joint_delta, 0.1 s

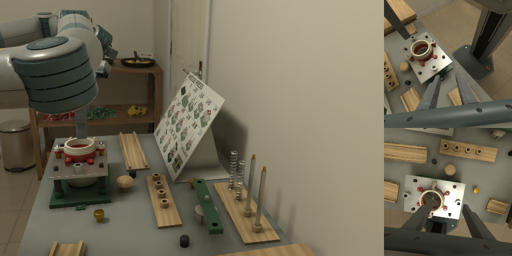R joints 97 26 -81 119 -78 97 -86, 477 -58 1007, 0 1 -100, 0 -100 -1, 79. L joints 104 58 -102 117 130 -71 111, 454 186 991, -30 -51 -81, -87 50 0, 40. Torso joints 647. Base. Camera 536 -932 1326, 25 90 -35, 97 -25 4

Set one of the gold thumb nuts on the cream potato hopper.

R483589502514487511420469 L445544485569489723617500 T499 B500500500
